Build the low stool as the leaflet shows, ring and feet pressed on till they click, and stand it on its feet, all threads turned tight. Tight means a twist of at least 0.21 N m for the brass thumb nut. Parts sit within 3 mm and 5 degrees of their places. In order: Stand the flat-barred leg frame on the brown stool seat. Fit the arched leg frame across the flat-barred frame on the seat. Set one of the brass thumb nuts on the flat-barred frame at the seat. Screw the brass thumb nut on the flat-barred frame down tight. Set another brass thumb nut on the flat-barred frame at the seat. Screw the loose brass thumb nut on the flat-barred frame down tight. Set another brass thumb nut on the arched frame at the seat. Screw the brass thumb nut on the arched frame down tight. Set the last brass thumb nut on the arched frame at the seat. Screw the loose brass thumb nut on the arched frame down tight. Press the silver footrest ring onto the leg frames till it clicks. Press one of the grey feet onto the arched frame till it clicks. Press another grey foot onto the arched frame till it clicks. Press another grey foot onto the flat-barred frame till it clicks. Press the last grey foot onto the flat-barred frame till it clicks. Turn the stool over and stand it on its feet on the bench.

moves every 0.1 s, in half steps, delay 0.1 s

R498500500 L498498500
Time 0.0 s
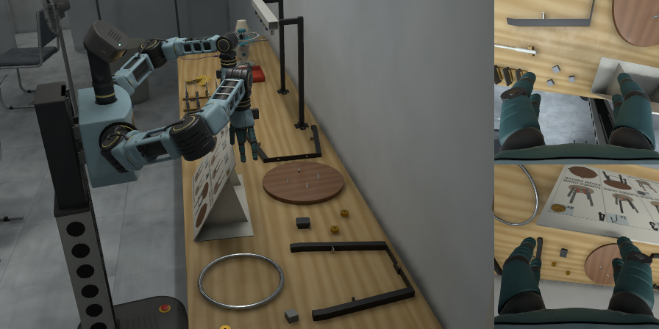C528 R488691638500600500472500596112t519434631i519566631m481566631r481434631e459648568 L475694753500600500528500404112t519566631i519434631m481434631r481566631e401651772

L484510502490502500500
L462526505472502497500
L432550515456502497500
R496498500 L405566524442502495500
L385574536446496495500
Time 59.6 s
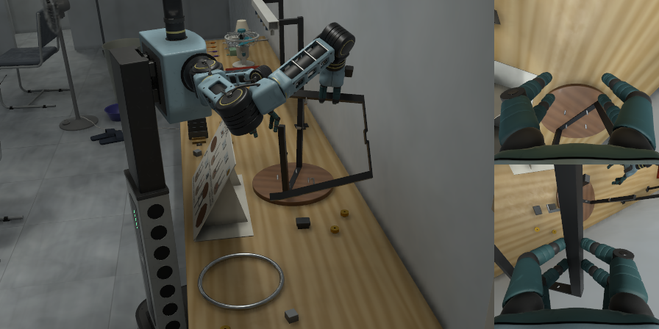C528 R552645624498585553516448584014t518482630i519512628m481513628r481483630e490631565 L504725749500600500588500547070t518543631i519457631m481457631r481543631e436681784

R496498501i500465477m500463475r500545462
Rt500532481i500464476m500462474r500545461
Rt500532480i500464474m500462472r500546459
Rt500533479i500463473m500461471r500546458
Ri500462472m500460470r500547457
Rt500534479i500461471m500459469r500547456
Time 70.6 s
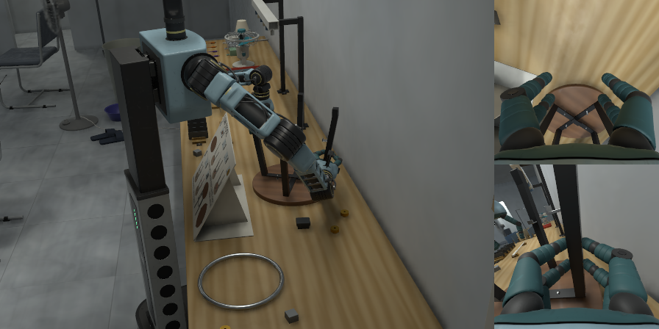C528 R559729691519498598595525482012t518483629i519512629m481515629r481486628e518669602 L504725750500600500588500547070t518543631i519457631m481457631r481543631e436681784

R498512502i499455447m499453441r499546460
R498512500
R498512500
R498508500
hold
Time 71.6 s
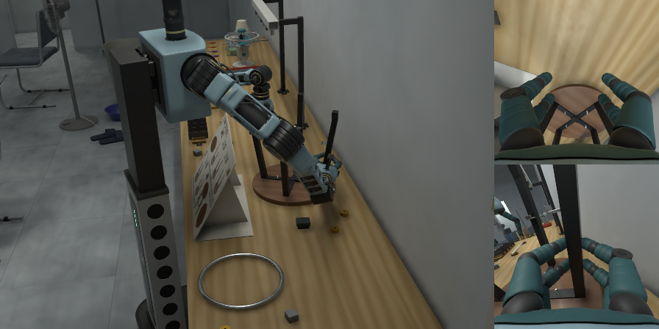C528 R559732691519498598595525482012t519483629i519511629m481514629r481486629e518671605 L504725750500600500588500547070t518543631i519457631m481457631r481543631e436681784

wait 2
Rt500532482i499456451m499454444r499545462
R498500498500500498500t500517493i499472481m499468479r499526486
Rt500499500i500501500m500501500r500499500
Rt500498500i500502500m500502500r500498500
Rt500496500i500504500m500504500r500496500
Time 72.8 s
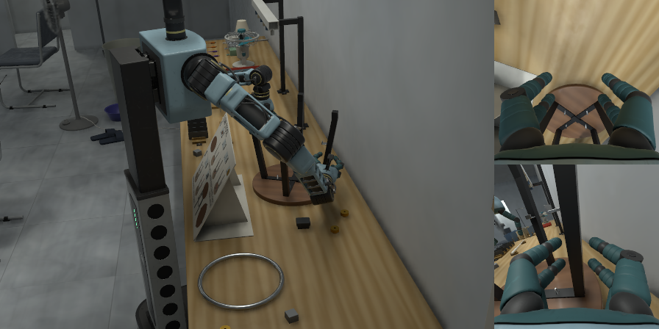C528 R559732691519498598595524482038t518472630i519526630m481526630r481473630e518671605 L504725750500600500588500547070t518543631i519457631m481457631r481543631e436681784

R490498458
R485500435
R482500423
R485500433500500500500
R490498458
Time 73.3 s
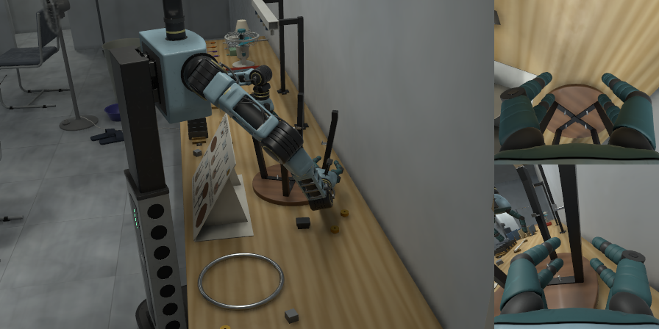C528 R557733681519498598595524482044t518470631i519530631m481529631r481471631e516670600 L504725750500600500588500547070t518543631i519457631m481457631r481543631e436681784

Rr500499500
hold
hold
hold
hold
R486488472502498482500t500505500i500495500m500495500r500505500
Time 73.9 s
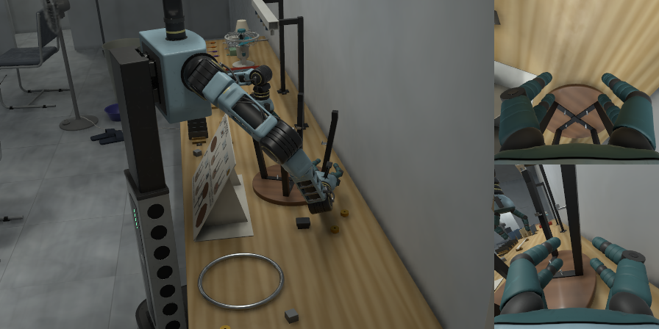C528 R556733678519498598595524482044t518470631i519530631m481529631r481470631e515668597 L504725750500600500588500547070t518543631i519457631m481457631r481543631e436681784

R473476444503496462500
R461464414502492440500t500505500i500495500m500495500
R455456401500490425500t500506500i500495500m500495500r500505500
R453452397497488417500i500495500m500496500r500505500
R455450401491486414500t500505499i500493499m500493499r500507499
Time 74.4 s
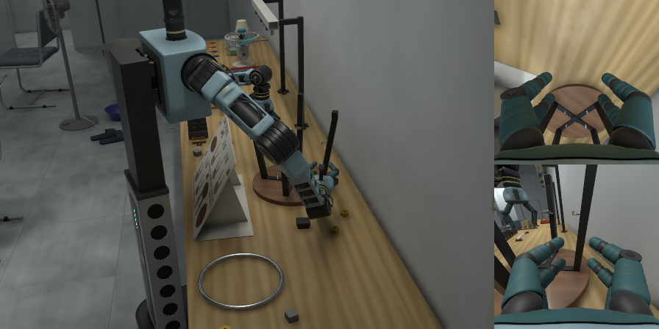C528 R552728667515493599599499485033t518476631i519525631m481524631r481475631e512665590 L504725750500600500588500547070t518543631i519457631m481457631r481543631e436681784

R460452410483482415500t500514495i500479493m500478492r500521493
R464456420477480418500t501500500i500499500m500499500r500501500
R471460431470476421500t500497501i500504501m500504501
R477464444466474423500
R488472458460470426500
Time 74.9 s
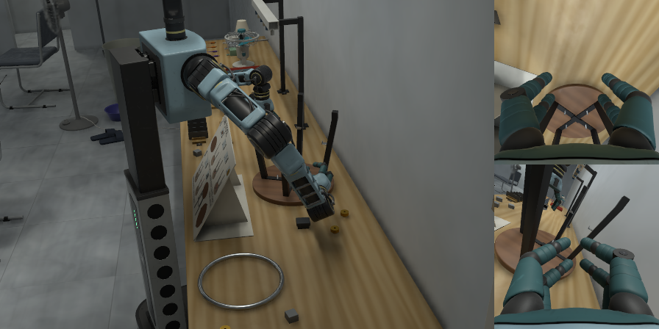C528 R544719649501501600583445499017t519482630i519516630m481515629r481484629e507653578 L504725749500600500588500547070t518543631i519457631m481457631r481543631e436681784

R494478469457464430500
R503486480454460435500
R510492489452456439500
R516500498451452443500
R522508503453448445500
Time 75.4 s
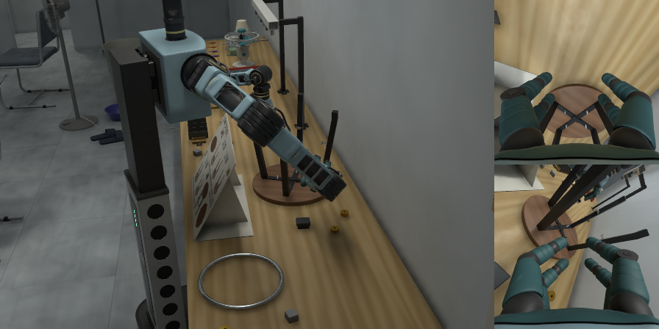C528 R542716643485533593545418536025t518479631i519521631m481520631r481480631e502642572 L504725749500600500588500547070t518543631i519457631m481457631r481543631e436681784

R527516510454446449500
R531522512456442452500
R534528515456440454500e549504537
R536532517458436454500e556508546
R540538518460434454500
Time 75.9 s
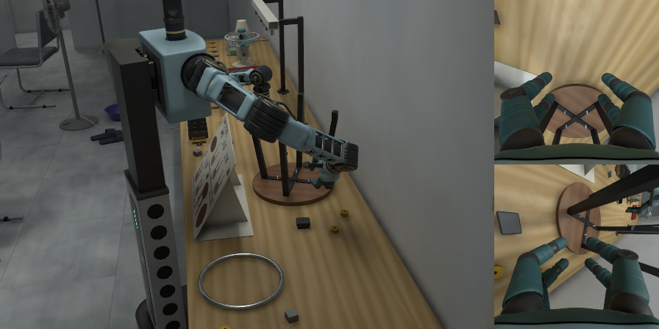C528 R547721644471566569497427568025t518479631i519521631m481520631r481480631e507642575 L504725749500600500588500547070t518543631i519457631m481457631r481543631e436681784

R540542516461432456500
R543548514463432457500
R543552514465432457500
R543558512470430456500
R543562510472430456500
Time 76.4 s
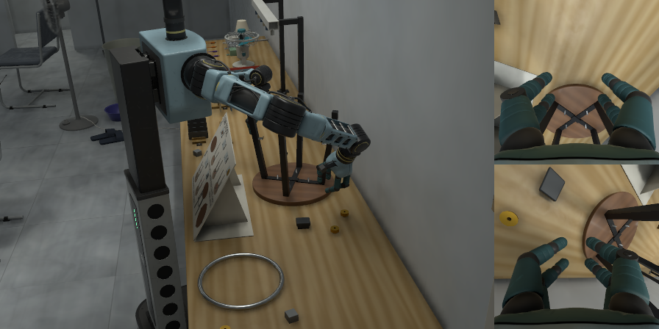C528 R556730646470589535445454570025t518479631i519521631m481520631r481480631e518644586 L504725749500600500588500547070t518543631i519457631m481457631r481543631e436681784

R544568506472428454500
R544570504474430454500
R540566499476434456500
R534558499481444463500
R521540497487462474500
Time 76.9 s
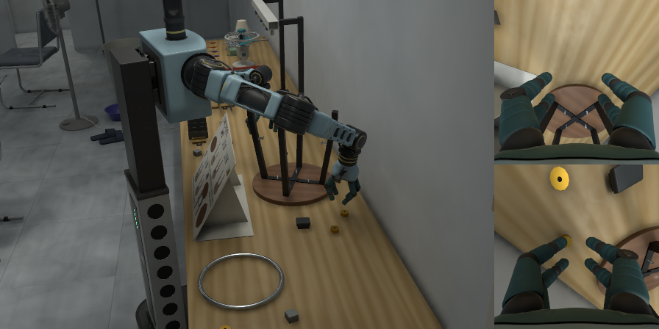C528 R566743646489599507409487539025t518479631i519521631m481520631r481480631e525648597 L504725750500600500588500547070t518543631i519457631m481457631r481543631e436681784

hold
R500510498497492494500
hold
hold
R496500499
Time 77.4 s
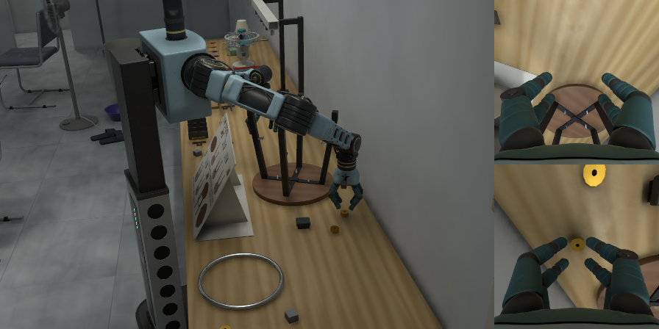C528 R569749646500600500403500523025t518479631i519521631m481520631r481480631e526650600 L504725749500600500588500547070t518543631i519457631m481457631r481543631e436681784

R496508501
R496524501
R496538501t500502500i500498500m500498500r500502500
R495548503t500505498i500492498m500492498r500507498
R495542503t500505500i500496500m500496500r500504500
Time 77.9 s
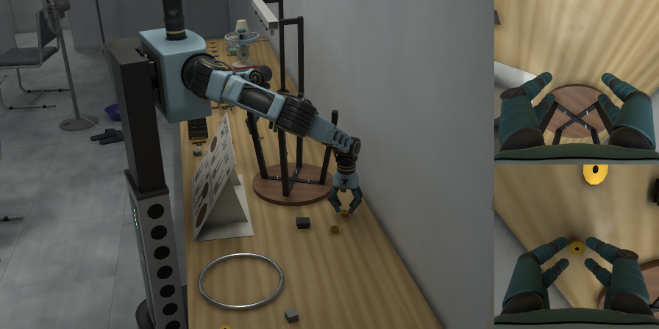C528 R569753646500600500403500524024t518480631i519520631m481520631r481480631e526651601 L504725750500600500588500547070t518543631i519457631m481457631r481543631e436681784

Ri500496501m500496501r500504501
Rt500503501i500498501m500498501r500502501
Rt500504501i500497501m500496501r500503501
Rt500505500i500495500m500495500r500505500
Rt500505500i500495500m500495500r500505500
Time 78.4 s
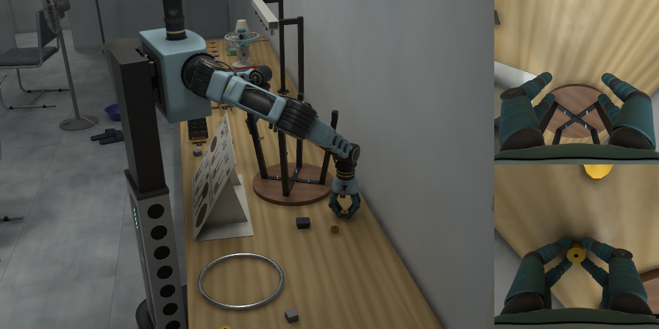C528 R569757646500600500403500524012t518487631i519514631m481514631r481486631e526654604 L504725750500600500588500547070t518543631i519457631m481457631r481543631e436681784

Rt500506500i500495500m500495500r500505500
Rt500505500i500495500m500495500r500505500
Rt500500499i500495500m500499500r500505500
Rt500502499i500497499m500497499r500503499
Rt500506497i500493496m500491496r500508496
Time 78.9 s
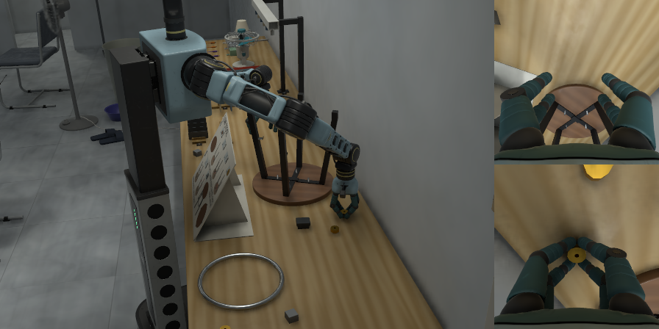C528 R569757646500600500403500524001t519491631i519509632m481510632r481491632e526654604 L504725750500600500588500547070t518543631i519457631m481457631r481543631e436681784

Rt500510496i500489494m500486493r500512493
R498494500t500510496i500486493m500485493r500514493
R498488500
R498472500i500488494m500488494
R498456500e504472486
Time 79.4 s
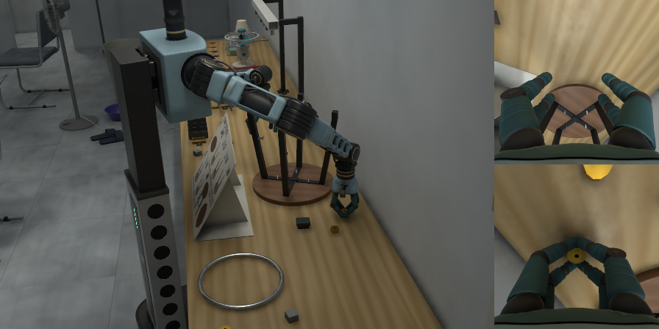C528 R569756646500600500403500524000t519495630i519507630m481506630r481494630e526654603 L504725750500600500588500547070t518543631i519457631m481457631r481543631e436681784

R489438507500498500500
R473422519502494502500
R455406532501490506500
R440392544505488509500
R430382553507486511500
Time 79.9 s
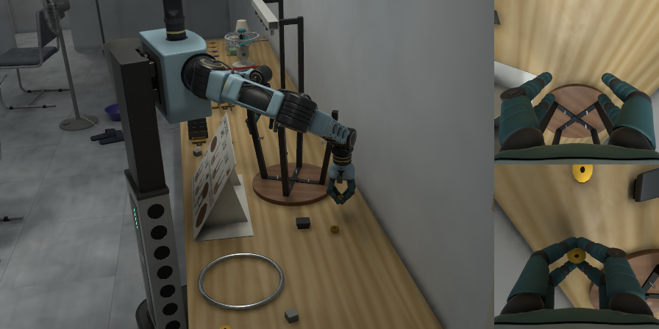C528 R565743649499600501402499520000t519495630i519507630m481506630r481494630e526647598 L504725749500600500588500547070t518543631i519457631m481457631r481543631e436681784

R425376561508486515500
R424376568509486521500
R425380575510490528500
R426388585512492532500
R425396595514496534500
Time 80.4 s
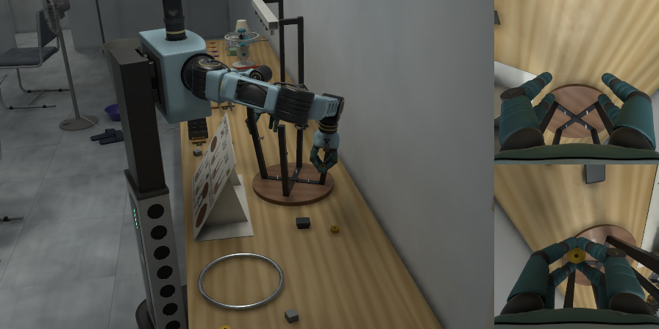C528 R550719662487599506402486512000t519495630i519507630m481503629r481497629e525640594 L504725749500600500588500547070t518543631i519457631m481457631r481543631e436681784

R425414607512500532500e529482552
R429434622508506527500
R434466632500512512500
R439500641491518491500
R447536636484522470500
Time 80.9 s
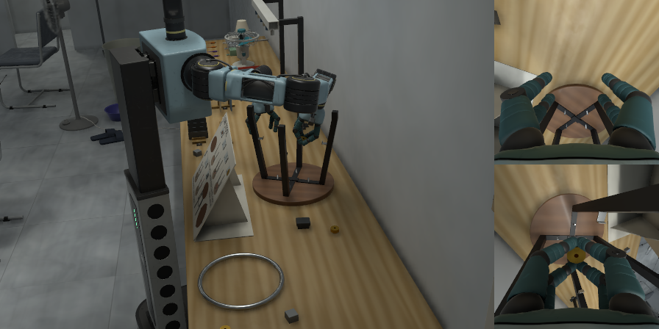C528 R537705685471595512406470514000t519495630i519507630m481503629r481497629e530637604 L504725749500600500588500547070t518543631i519457631m481457631r481543631e436681784

R457566621478522453500
R469590597478520453500
R483608568485514464500
R492620543
R498626526
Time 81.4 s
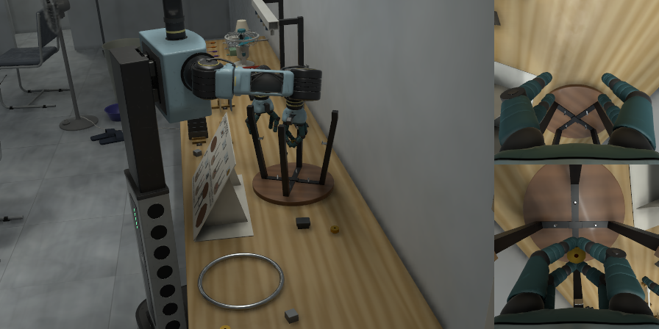C528 R531721705497600500404497528000t519495630i519507630m481503629r481497629e535639631 L504725750500600500588500547070t518543631i519457631m481457631r481543631e436681784

R502622516
R500612512
R501586510e484542532
R499554504
hold
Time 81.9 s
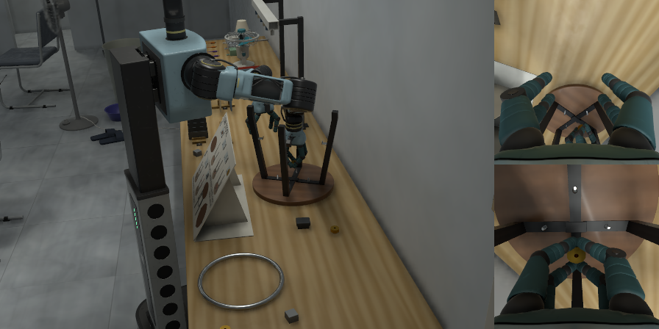C528 R531742709499600499404499529000t519495630i519507630m481503629r481497629e532651641 L504725750500600500588500547070t518543631i519457631m481457631r481543631e436681784

hold
R498500498500500498500
Rt499506497i500490495m500493497r500507497
hold
hold
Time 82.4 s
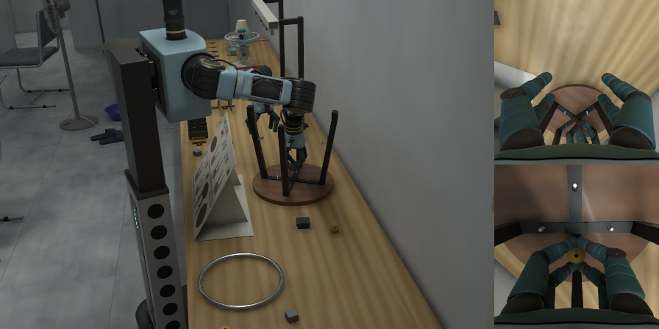C528 R531744709500600500404500529000t519495630i519507630m481503629r481497629e531652642 L504725750500600500588500547070t518543631i519457631m481457631r481543631e436681784

Ri500489495
hold
R498500498
R500500498
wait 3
R503502510t499507497
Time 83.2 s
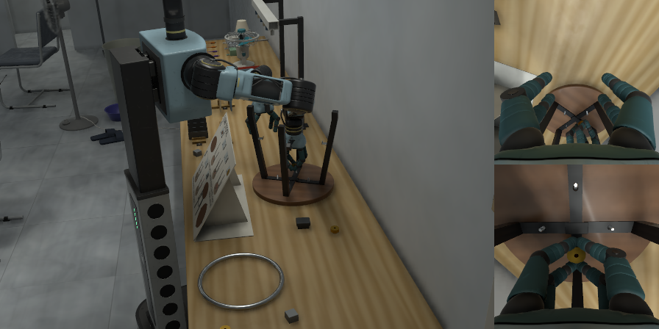C528 R531744709500600499404500529000t519495630i519507630m481503629r481497629e531652642 L504725750500600500588500547070t518543631i519457631m481457631r481543631e436681784

R507508525m500492496
R509510536502500500500
R509512540
R506508527i500488495r500508496
Rt500508496i500487494m500491495r500509495
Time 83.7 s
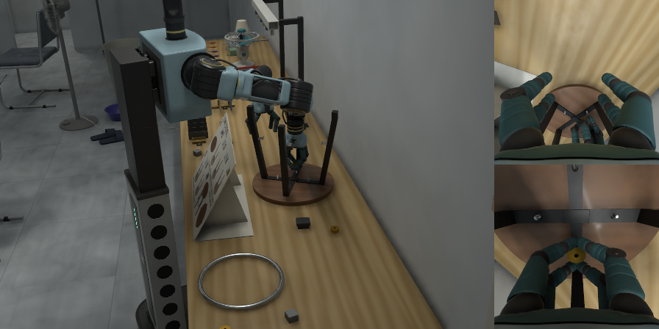C528 R533746714500600500404500529000t519495630i519507630m481503629r481497629e530654646 L504725750500600500588500547070t518543631i519457631m481457631r481543631e436681784

hold
hold
hold
R498500500t499503499i500494497m500495498r500505498
R498504500
R498508500
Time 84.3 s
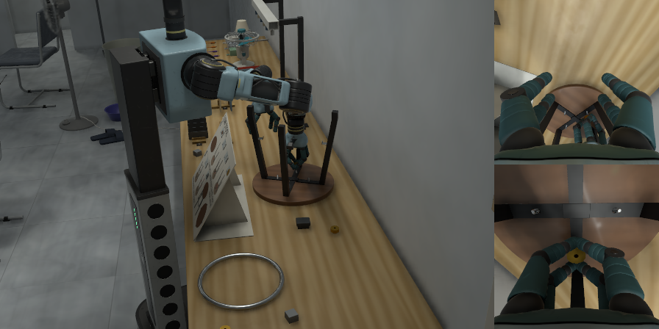C528 R533747716500600500404500529000t520497629i519504629m481503629r481496629e529655648 L504725750500600500588500547070t518543631i519457631m481457631r481543631e436681784

R500510500t499504498r500506497
R500512498i500492496m500494497
R498512498t499505498r500507497
R498514498i500491496m500493496
R498514500t499505498r500508496
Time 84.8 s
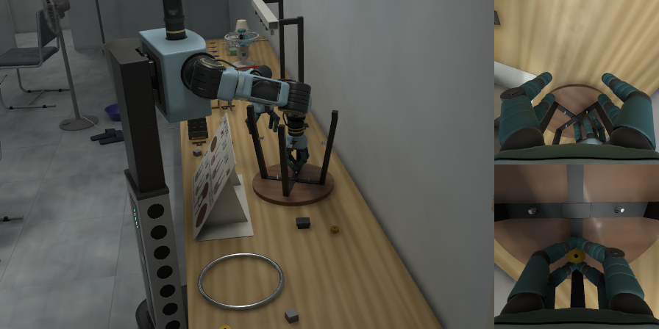C528 R533749716500600500404500529000t520497629i519504629m481502629r481496629e528656649 L504725750500600500588500547070t518543631i519457631m481457631r481543631e436681784

R498514500m500492496
Rt499506498i500490495r500509496
R500504498500500498500m500491496
R500498498t499506497i500489494m500490495r500510495
R500498498500500500500t499506497
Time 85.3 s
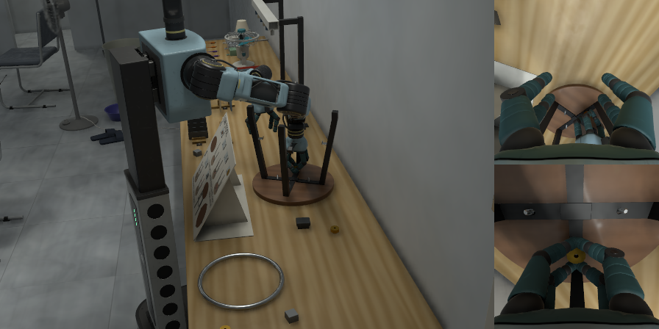C528 R533751716500600500404500529000t520497629i519504630m481503629r481496629e527657650 L504725750500600500588500547070t518543631i519457631m481457631r481543631e436681784

Rr500510495
hold
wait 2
Rt499504498i500491496m500492496r500508496
Rt499493500i500503499m500504499r500496499
Rt499482502i500516502m500517502r500483502
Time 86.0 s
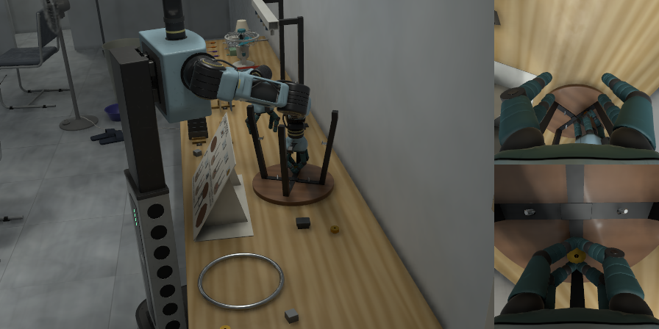C528 R533751716500600500404500529000t520498629i519504630m481503629r481497629e528657649 L504725750500600500588500547070t518543631i519457631m481457631r481543631e436681784

Rt499479502i500520502m500522502r500479502
Rt499481501i500520501m500522502r500479502
Rt500491500i500511500m500512500r500489500
Rt500498500i500504500m500504500r500496500
hold
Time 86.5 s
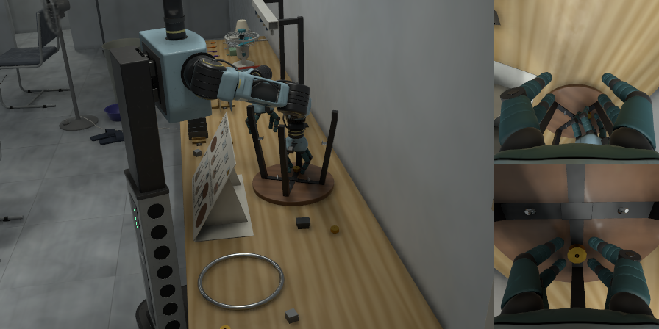C528 R534751716500600500404500529034t518474631i519525631m481525631r481475631e528657649 L504725750500600500588500547070t518543631i519457631m481457631r481543631e436681784

R499498494494482499500t500501500i500499500
R502498486484452502500
R505496480480422501500
R507494477484404500500
R507494481492398499500t500505500i500490500m500490500r500510500
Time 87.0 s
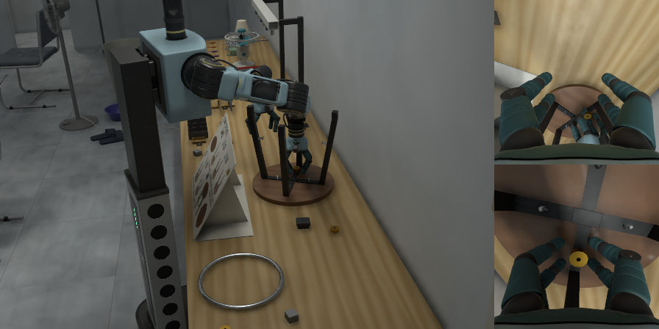C528 R534751714500600493400501502033t519476631i519525631m481525631r481475631e527657652 L504725750500600500588500547070t518543631i519457631m481457631r481543631e436681784

R510496487496396499500
R505498493498438500500t500505500i500495500m500495500r500505500
R497498494500516500500t500505500i500496500m500502500r500500499
R487500494500588500500t500505500m500502499r500500499
R481500493500634500500t500502499i500495499m500492498r500507498
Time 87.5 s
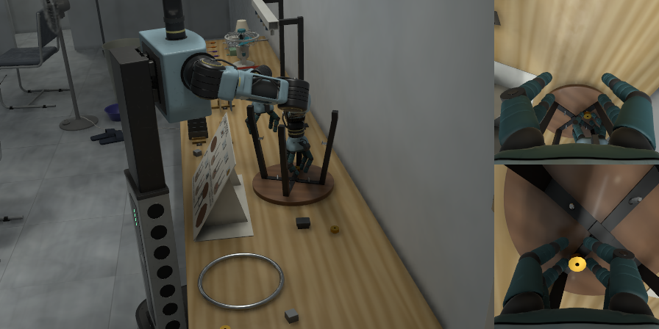C528 R535750712504600491406500465018t519482631i519517631m481522632r481480631e528655651 L504725750500600500588500547070t518543631i519457631m481457631r481543631e436681784

R476500499500652500500t500506497i500488495m500484495r500515496
R475500503500656500500t500510496i500482492m500477492r500521493
R479498507500654500500t500510496i500484492m500477491r500521492e497510495
R480498511500650500500i500490495
R486498514500638500500t500502499i500495498m500480493r500519493
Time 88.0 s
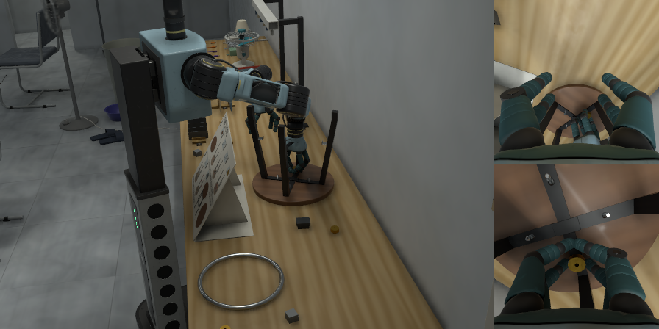C528 R531750712495600492421501562000t519491628i519503626m481519631r481482631e527658650 L504725750500600500588500547070t518543631i519457631m481457631r481543631e436681784

R490498513500622500500t500497501i500504502m500488496r500511496
R495498507502566500500t500491503i500514504m500498499r500502499
R501500496502484500500t500490503i500516505m500501500r500499500
R506500489502410500500m500501500r500499500
R510500483500366500500
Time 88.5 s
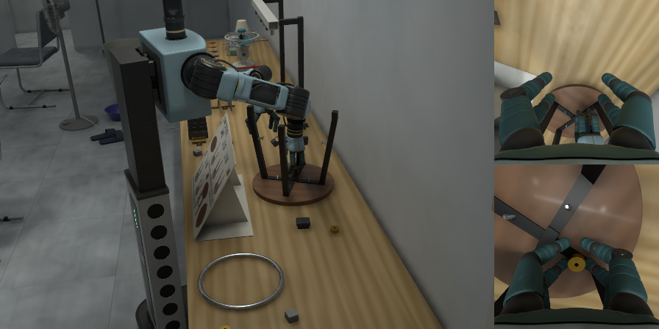C528 R530750714492600496459500591016t519482631i519515630m481520631r481480631e527659649 L504725750500600500588500547070t518543631i519457631m481457631r481543631e436681784

R512498484500348500500
R516498486498346500500i500502500
R519498491498346500500r500501499
R521498495500344500500
R520498499500344500500t500501500i500497499m500497499r500503499
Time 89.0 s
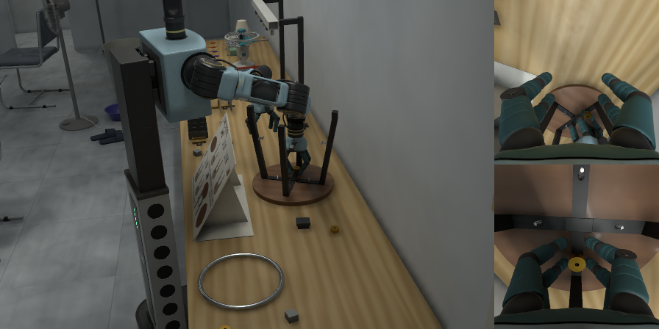C528 R533750711499600491401500513023t519480631i519520631m481521631r481480631e527657650 L504725750500600500588500547070t518543631i519457631m481457631r481543631e436681784

R520498505500342500500t500505498i500491497m500490497r500509497
R514498504500394500500t500510497i500484495m500483494r500516495
R500500500500486500500t500512496i500482493m500479492r500520493e499496504
R489500494500574498500r500519493
R481498491500628498500t500504498i500493497
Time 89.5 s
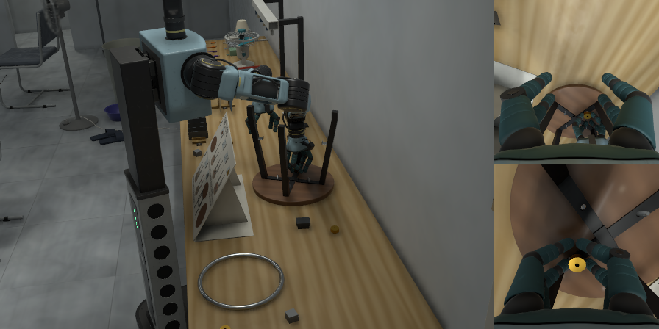C528 R536750712505600492415500447000t519490628i519505626m481519631r481482630e528655651 L504725750500600500588500547070t518543631i519457631m481457631r481543631e436681784

R478498495500648500500t500499500i500500501m500484494r500514495
R476498499500654500500t500493502i500510504m500494498r500504499
R477500503500654500500t500493503i500510504m500495499r500503499
R479500507500656500500t500496502i500506502m500492498r500507498
R482500512500658500500i500502501m500493498r500507498e497512495
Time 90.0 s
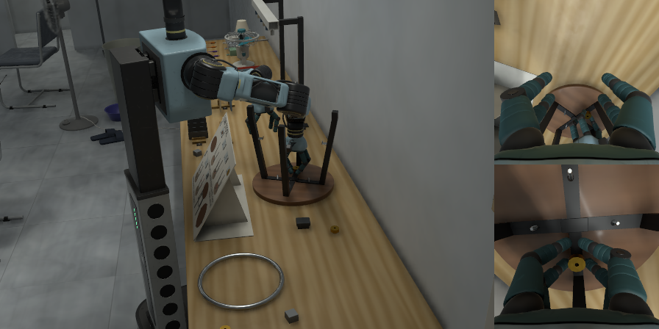C528 R532750712496600491410501543010t519485630i519511629m481519631r481481631e527657650 L504725750500600500588500547070t518543631i519457631m481457631r481543631e436681784

R484500516500658500500t500498500i500503501m500496499r500504499
R490498513500606500500t500496501i500507502m500499500r500501500
R498498502500514500500t500496501i500508502m500501500r500499500
R505500491500426500500t500497501i500506501
R510500483500372500500
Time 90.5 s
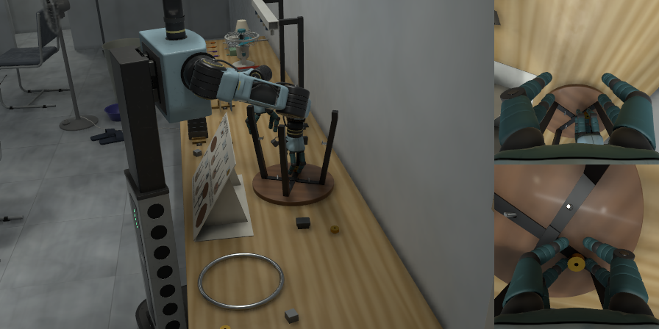C528 R530750714492600495458501591020t519481631i519518631m481520631r481479631e527659649 L504725750500600500588500547070t518543631i519457631m481457631r481543631e436681784

R512500484500352502500
R516498486500346502500
R518498488500350500500m500499500r500502500
R519498494500356500500r500501500
R518498498500366500500t500505500i500495500m500494500r500505500
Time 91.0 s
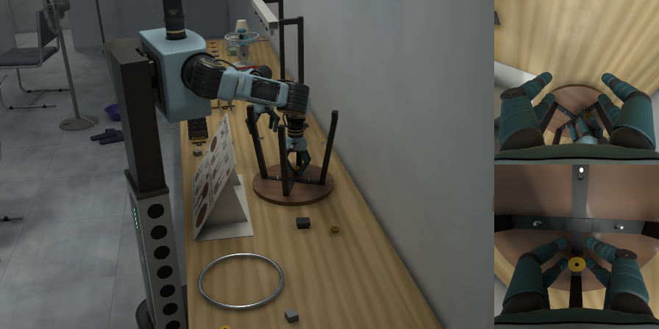C528 R533750711499600491401500514023t519480631i519520631m481521631r481479631e527657650 L504725750500600500588500547070t518543631i519457631m481457631r481543631e436681784

R516498502500376500500t500502499i500498499m500497499r500503499
R512498504500402500500t500505498i500492497m500490497r500509497
R508500503500440498500t500508496i500487494m500484493r500515494
R504498501500472498500t500510496i500483493m500480492r500519492
R500498500i500487495
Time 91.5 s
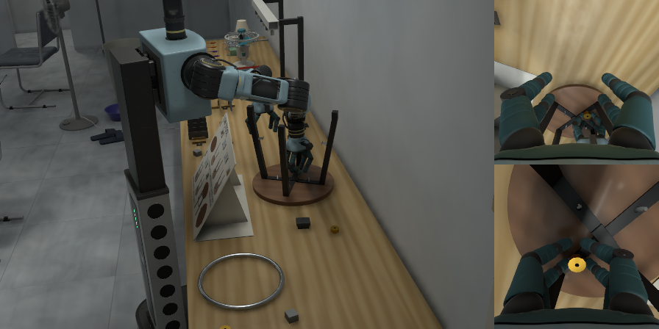C528 R536750712505600492415500447006t519488628i519510628m481519631r481482631e528655651 L504725750500600500588500547070t518543631i519457631m481457631r481543631e436681784

Ri500494498
Rt500500501i500501501m500485495r500514495
R498498498500508500500t500493503i500510504m500495499r500504499
R492496497500548502500i500511504m500496499r500503499
R485496494500594502500t500496501i500506502m500492497r500506498e498504500
R478496495500630502500t500504498i500495498m500484494r500514495e498508498
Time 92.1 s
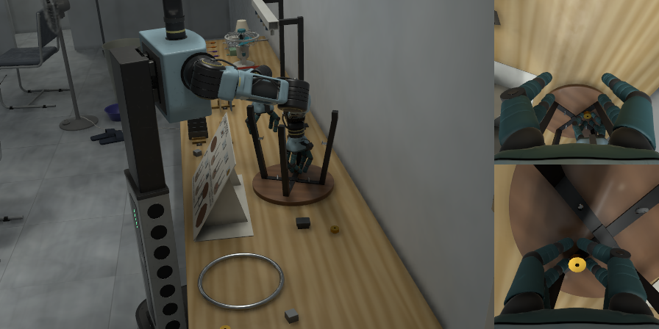C528 R536750712505600492413500450008t519486630i519510628m481520631r481482631e528655651 L504725750500600500588500547070t518543631i519457631m481457631r481543631e436681784

R476498497500648500500t500509496i500487494m500480491r500519492e498508498
R476498501500656500500m500480492e497512492
R477498505500656500500t500504499i500493497
R479496509500652500500t500499501i500500501m500485495r500515495
R482496514500644500500t500496502i500505503m500490497r500510497
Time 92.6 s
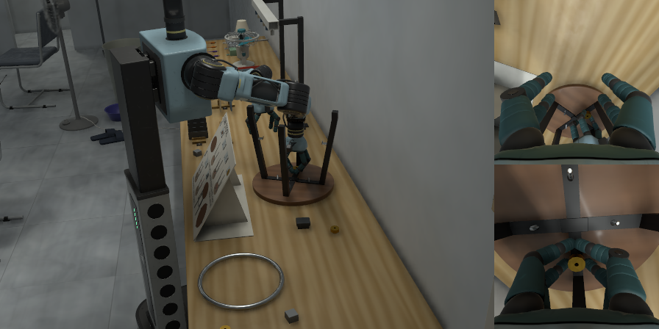C528 R532750712496600491410500543000t519492627i519504626m481518631r481482631e527657650 L504725750500600500588500547070t518543631i519457631m481457631r481543631e436681784

R486496514500630500500t500495502i500507503m500493498r500507498
R490498513502602500500t500492502i500511503m500498499r500503499
R496498501502526500500t500492502i500512503m500501500r500500499
R501498492502444500500r500500499
R508498485500382500500m500501500r500501500
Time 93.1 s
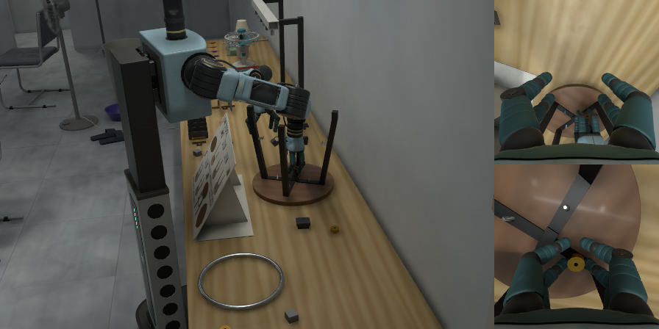C528 R529750714491600497467500594014t519483630i519514629m481519631r481480631e527659649 L504725750500600500588500547070t518543631i519457631m481457631r481543631e436681784

R512498484500354500500
R516498486500348500500
R520498489500346500500
R521500493500346498500r500503499
R521500497500344498500t500504500i500496500m500495500r500502499
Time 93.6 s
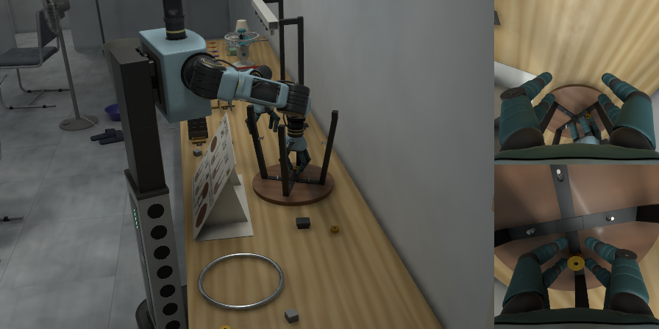C528 R532750712496600491406499533022t519481631i519519631m481520631r481479631e527657650 L504725750500600500588500547070t518543631i519457631m481457631r481543631e436681784

R520498503500342500500m500500501r500501499
R518498504500358500500t500504500m500499500
R508498501500438500500t500501499i500497499m500494498r500506499e501492506
R495500495500532498500t500504497i500491496m500487495r500513496e499500504
R485498494500606498500t500509496i500485493m500480492r500519493
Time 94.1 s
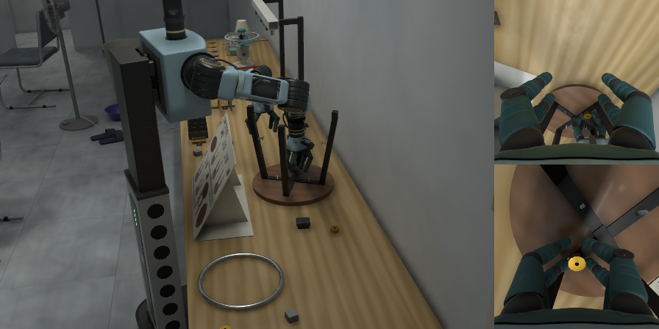C528 R536750712505600492419499442015t519485631i519515631m481520632r481480631e528655651 L504725750500600500588500547070t518543631i519457631m481457631r481543631e436681784

R479498493500642500500i500486494m500480492r500519493
R476498497500652500500i500491496r500519493
R476498501500654500500i500496498
R477498507500654500500t500496501i500505502m500490496r500510497
R478498511500656500500t500493503i500510504m500495499r500505499e497512494
